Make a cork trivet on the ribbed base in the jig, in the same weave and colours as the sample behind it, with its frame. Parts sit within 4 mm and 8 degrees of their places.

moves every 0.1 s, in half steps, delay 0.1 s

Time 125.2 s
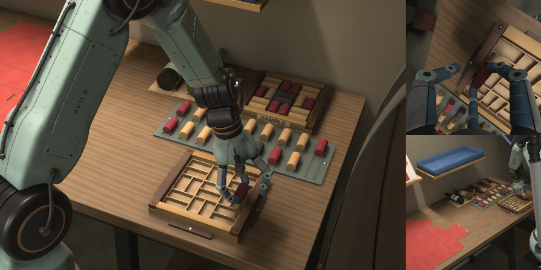C538 R532713472531594486414534539055t500465646i531517647m469518647e474584448

R497516499t500493500i503504499m498503499
R500506500i504504500m497504500
Ri504503500m497503500
Rm497501500
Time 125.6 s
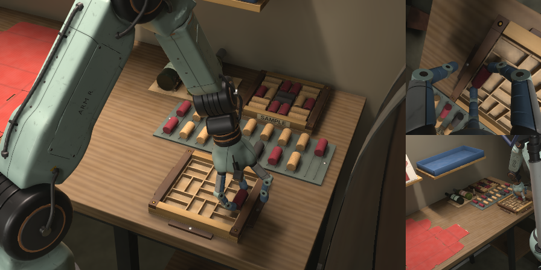C538 R531717472531594486415534540063t500459646i533520646m467520646e476586450

R500500500m497500500
hold
hold
R500490500
R501478502
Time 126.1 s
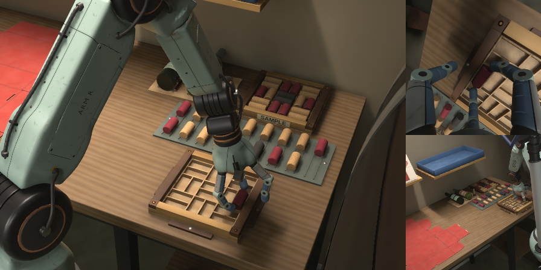C538 R532717472531594486415534540068t500458646i536522646m464521646e476586450

R501474511
R500478525
R503482551
R506488575
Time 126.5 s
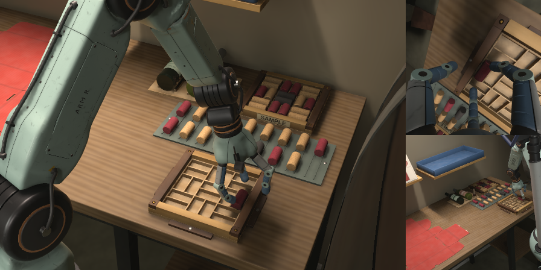C538 R532712475531594486415534540068t500458646i536522646m464521646e474584448

R507496590500498500500
R508500599
R507502602
R507502602
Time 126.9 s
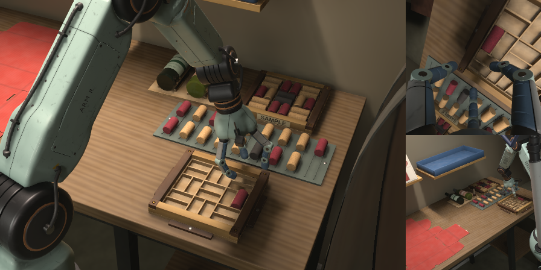C538 R533710494531594486414534539068t500458646i536522646m464521646e474590456

R506504596
R505506582500498500500
R505506562
R505504541
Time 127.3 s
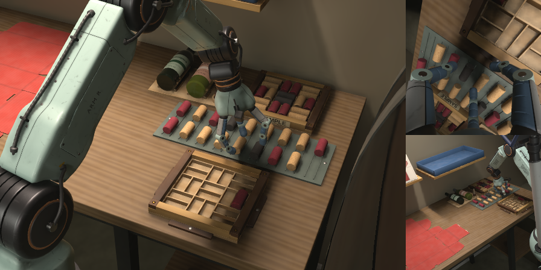C538 R534711515531594486414534538068t500458646i536522646m464521646e475600467

R502502520
hold
R500500500
hold
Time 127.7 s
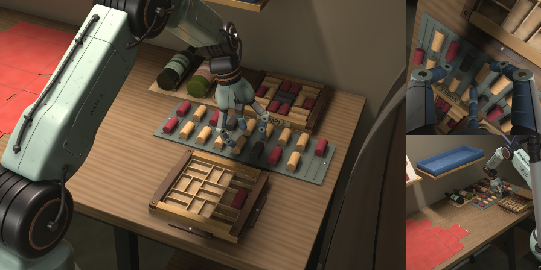C538 R534712520531594486414534538068t500458646i536522646m464521646e476604470

R500502500
R502514499
R502528499501500497500t500505500i497497500m504498500
R502526499
R499518498m504498500
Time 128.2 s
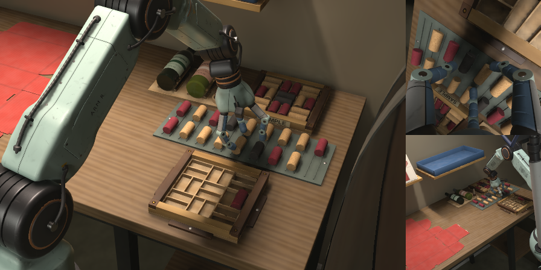C538 R534715520532594486414534538067t500459646i536521646m464521646e476605470

Rt500503500i496498500m504498500
R500502500i498499500
Rt500507499i492495499m508495498
Rt500511497i487492496m514492495
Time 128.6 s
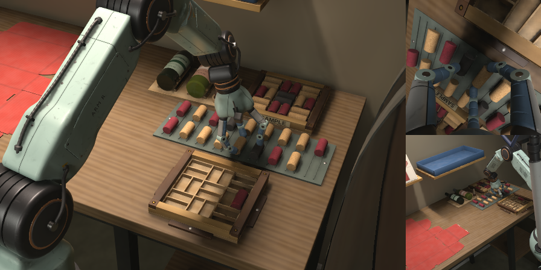C538 R534717520532594486414535538057t500464646i532519646m469518647e477606471

Rt500512496i484491494m516491494
Rt500496501i499502501m500502501
Rt500491503m499505502
R500490500i500505502m499506502
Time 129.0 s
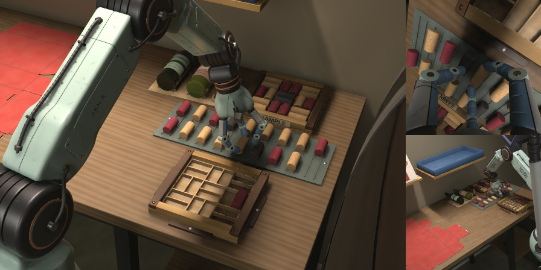C538 R534717520532594486414535538045t500474644i531513645m470513645e477606471

R500478500i498504501m500504501
R498470492m501503500
R496470481i498501500
R492476461i498500499m502500499
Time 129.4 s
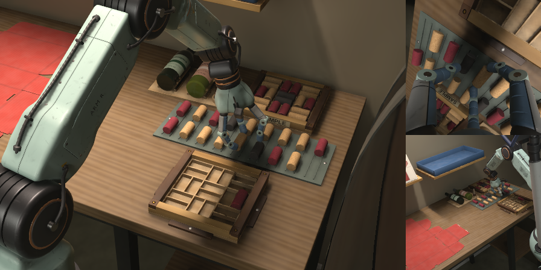C538 R534713520532594486414535538057t500465647i531520648m468519648e476604469

R486484439i498499499
R483490420
R480496408i498498499m502498499
R479500402m503498499
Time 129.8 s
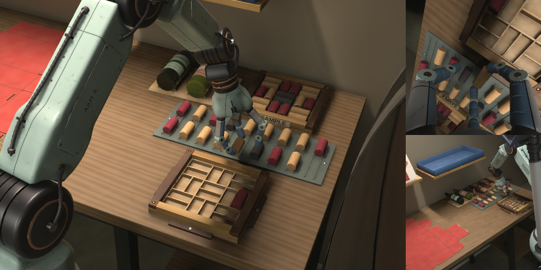C538 R532709507532594487414535538057t500465647i531519647m468520647e473594462

R480500403i497498499
R481500410
R482502419m503499500
R484502435499500503500m503498500
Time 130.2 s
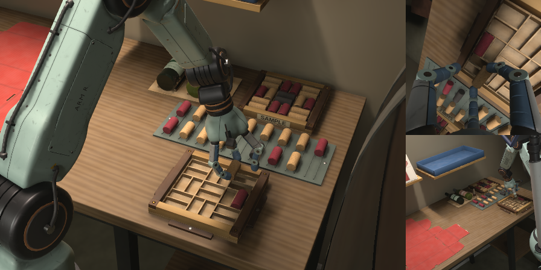C538 R528709486532594487414535538055t500465647i531518647m469518647e471584452

R492502457
R495502475m504498499
Rm504499499
hold
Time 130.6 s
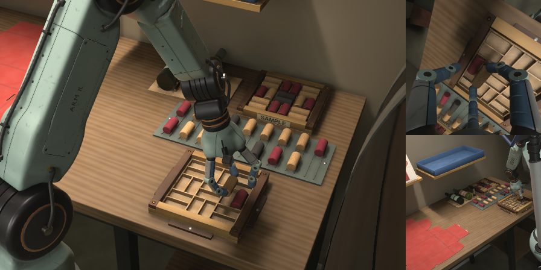C538 R525710475531594487414534538055t500465647i531518647m469517647e470581447

Ri496499499
hold
R500512500m504500499
R498526501499500498500
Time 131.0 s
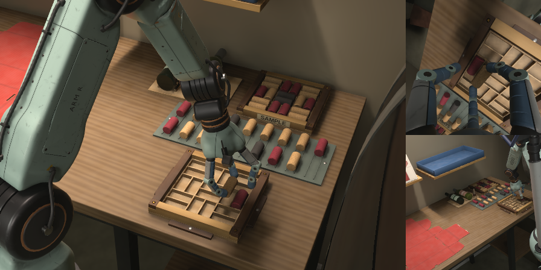C538 R525710475531594487414534538055t500465647i531517646m469517647e470581447

R498532501
R498528501t500498500i498501500m502501500
R500520500t500493500i503503500m497504500
Ri504504500m496505500
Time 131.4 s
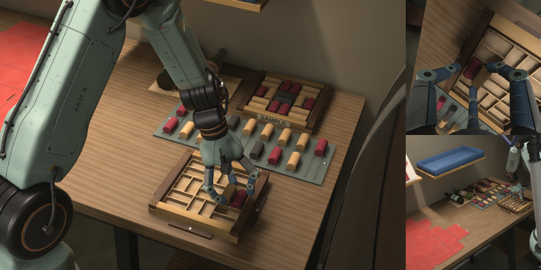C538 R525716475532594486414535538055t500465647i531517646m469517647e472584450

R500502500i504504500m496505500
Ri504503500m497502500
Ri502501500m498500500
Ri501500500
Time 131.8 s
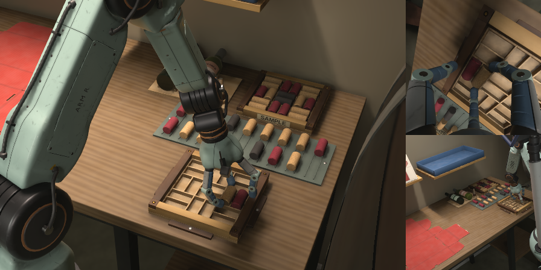C538 R525717475532594486414535538067t500458647i535522647m465522647e473585451

Rm499499500
R500492500
R500482500
R499476507
R500476521
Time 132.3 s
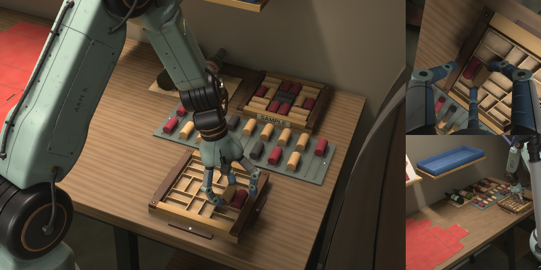C538 R525715475532594486414535538068t500458647i536521646m464521647e472584450

R500480546
R498488570
R498494591
R498498602
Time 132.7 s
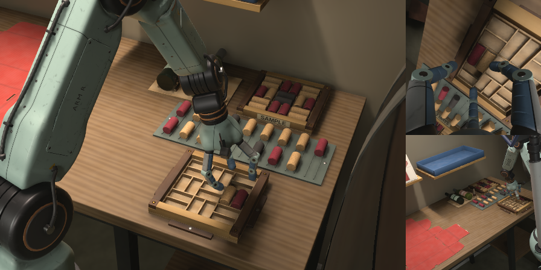C538 R525711485532594486414535538068t500458647i536521646m464521647e470584452

R498500607
R498502607
R499504599
R498506591
